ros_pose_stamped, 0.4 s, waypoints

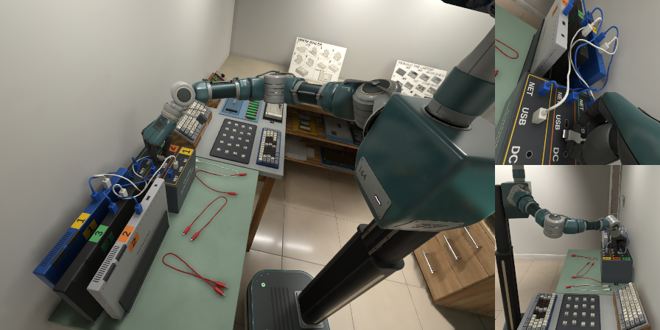R 626 -262 167, 9 -6 -99, 58 81 0, 4, tips 14 33 124, 15 61 125, 7 44 68, -10 42 60, -22 41 55. Base. Camera 440 328 716, -14 -72 -68, -99 4 16
pose: {position: {x: 0.6261, y: -0.2616, z: 0.1666}, orientation: {x: 0.304, y: 0.951, z: -0.013, w: 0.049}}
gripper: {position: 0.0043}
thumb: {thumb_x: 0.0145, thumb_y: 0.0334, thumb_z: 0.1236}
index: {index_x: 0.0154, index_y: 0.0613, index_z: 0.1254}
middle: {middle_x: 0.0067, middle_y: 0.0441, middle_z: 0.0677}
ring: {ring_x: -0.0097, ring_y: 0.0418, ring_z: 0.0599}
little: {little_x: -0.0218, little_y: 0.0408, little_z: 0.0546}
base: {forward: 0.0000, left: 0.0000, turn_left: 0.000}

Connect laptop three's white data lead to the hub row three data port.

pose: {position: {x: 0.6192, y: -0.2645, z: 0.1665}, orientation: {x: 0.377, y: 0.924, z: 0.028, w: -0.060}}
gripper: {position: 0.0000}
thumb: {thumb_x: 0.0154, thumb_y: 0.0373, thumb_z: 0.1228}
index: {index_x: 0.0165, index_y: 0.0569, index_z: 0.1241}
middle: {middle_x: 0.0066, middle_y: 0.0442, middle_z: 0.0679}
little: {little_x: -0.0215, little_y: 0.0408, little_z: 0.0547}
base: {forward: 0.0000, left: -0.0002, turn_left: -0.001}
